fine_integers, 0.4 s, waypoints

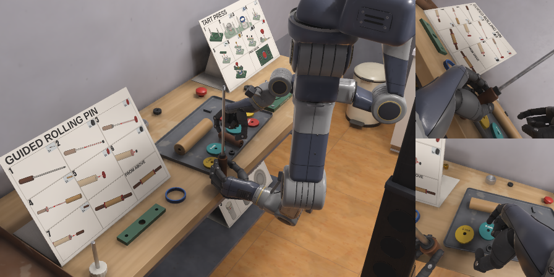R 438 8 93, -1 40 -92, 100 -2 -1, 36, tips 15 12 112, 16 82 112, 6 43 74, -10 40 66, -21 39 60. L 387 100 67, 88 -45 13, -44 -89 -11, 20, tips 15 -28 124, 21 -64 126, 4 -63 125, -13 -61 121, -28 -59 109. Base. Camera -273 969 904, 52 -64 -57, -77 -64 0
43843,760,9265,-20075,-19691,-4071,3561,1533,1198,11151,1555,8209,11235,616,4311,7374,-1015,4007,6592,-2133,3884,5954,38674,9956,6723,18251,-5477,21456,2026,1508,-2816,12445,2123,-6413,12589,392,-6271,12535,-1275,-6071,12148,-2803,-5899,10935,0,0,0

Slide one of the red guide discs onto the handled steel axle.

49487,-7254,7454,-24916,-14563,-5118,3585,1492,1179,11165,1550,8224,11238,617,4344,7352,-1019,4012,6553,-2101,3889,5964,38641,10067,6260,18390,-5516,21333,515,976,-5909,11236,2030,-4561,11965,446,-5673,12250,-1187,-5347,11902,-2749,-5728,10899,11,-2,-2
